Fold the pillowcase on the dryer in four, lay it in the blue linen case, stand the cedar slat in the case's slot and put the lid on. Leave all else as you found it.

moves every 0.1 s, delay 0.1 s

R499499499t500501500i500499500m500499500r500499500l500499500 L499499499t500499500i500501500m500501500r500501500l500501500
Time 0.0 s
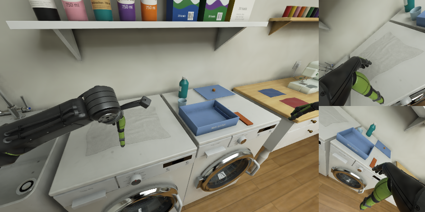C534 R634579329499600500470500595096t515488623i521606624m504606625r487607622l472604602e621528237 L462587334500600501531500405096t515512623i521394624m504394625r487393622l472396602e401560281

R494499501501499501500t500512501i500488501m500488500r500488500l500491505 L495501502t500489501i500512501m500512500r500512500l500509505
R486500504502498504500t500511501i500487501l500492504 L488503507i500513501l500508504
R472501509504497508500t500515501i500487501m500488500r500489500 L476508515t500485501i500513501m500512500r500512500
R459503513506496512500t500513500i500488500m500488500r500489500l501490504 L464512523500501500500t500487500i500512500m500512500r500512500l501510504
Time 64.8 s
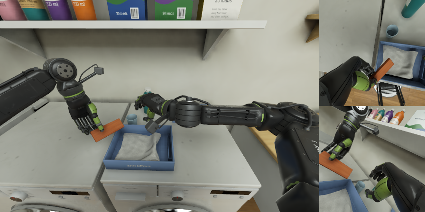C534 R484577351460583539448444565035t515524624i521573625m504575625r488575621l473577609e591558315 L445581332553571455546431444004t516464624i520442625m504447625r488450621l473448609e394550275

R542510537490514494500i500502500e514494490 L519501500503494503500e506498505
R542511537489514494500 L535505500505489505500e510498507
R542510537489514495500 L548506500507484507500
R543511537489514495500 L556507500508482508500
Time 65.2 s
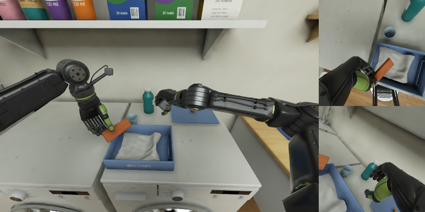C534 R503582367475592531460461583039t515520624i521574625m504574625r488575621l472576609e598556310 L456583333554577466556436447004t516464624i520442625m504447625r488450621l473448609e397549277

R542511536490514494500 L559506501509481508500t499487495r500500501
R542510537490515494500e496496503 L560507501509480508500
R541510537490514494500e493494505 L558508501509481507500
R541510537490514494500 L551511500507484506500
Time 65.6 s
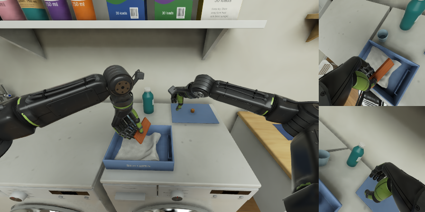C534 R522588384488597519477479595040t515519624i521574625m504574625r488575621l472576609e599556309 L482587335550586492577451459004t516464624i520442625m504446626r488450622l473448609e412546285

R540511536490514495500 L541515499504488505500e543497512
R540512536490513495500 L529518498502493502500e532499508
R539516535491512495500 L520522498499497501500e523507506
R534522530494509496500 L514524498498499500500e516514505
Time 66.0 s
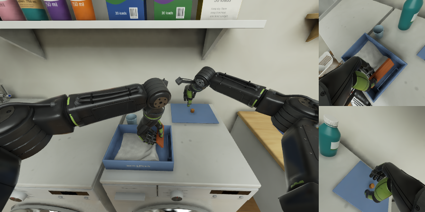C534 R541594400497600504496496600040t515519624i521574625m504574625r488575621l472576609e593554313 L498595335545589503585458469004t515464624i520442625m504447625r488450622l473448609e429544291

R529526525497505497500 L513522498498500499500e514512504
R521524517 L510516498498500500500e513509503
R513516509 L506509498
R505507503 L503504498
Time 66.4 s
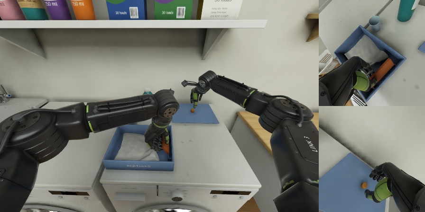C534 R552605409500600499502501600040t515519624i521574625m504574625r488575621l472576609e587557316 L504604335545589501586457471004t515464624i520442625m504447625r488450622l473448609e436549292

R500501500 Lr500502499
hold
hold
hold
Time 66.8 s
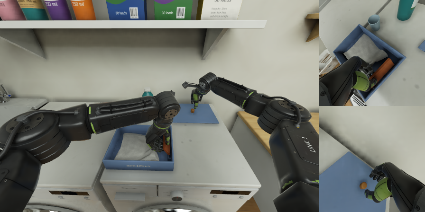C534 R553606410500600500502500600040t515519624i521574625m504574625r488575621l472576609e587558317 L504605335545589501586457471004t516464624i520442625m504447625r487450622l473448609e437550293

hold
L500498498499500502500
L502497497498500505500
L504498497498501506500
L504501498
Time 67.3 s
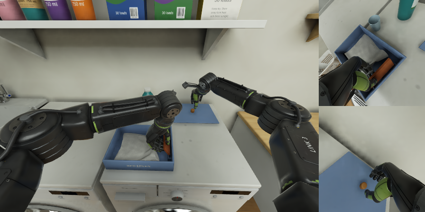C534 R553606410501600500502500600040t515519624i521574625m504574625r488575621l472576609e587558317 L505604335542591499587460472004t516464624i520442625m504447625r487450622l473448609e439549293

L502503499500500501500
L500504499
L499504500
L499502501501500500500
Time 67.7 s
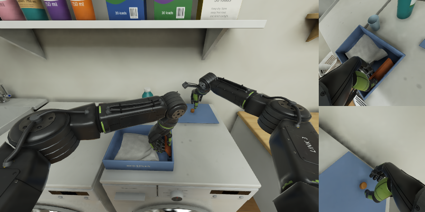C534 R553606410500600500502500600040t515519624i521574625m504574625r488575621l472576609e587558317 L506606335539592498588462472004t516464624i520442625m504447625r487450622l473448609e442549293

L500501501502500500500
L500502499504500500500
L499503497505500500500
L498503496504500500500
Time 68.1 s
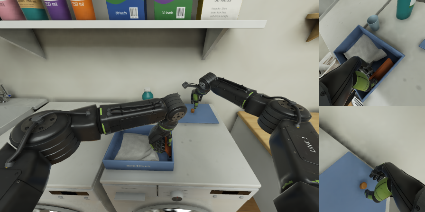C534 R553606410500600500502500600040t515519624i521574625m504574625r488575621l472576609e587558317 L506607335539592501588463471004t516464624i520442625m504447625r487450622l473448609e442550293

L499502497
L499500498501500500500
Lt498488496i500507497m500505498
hold
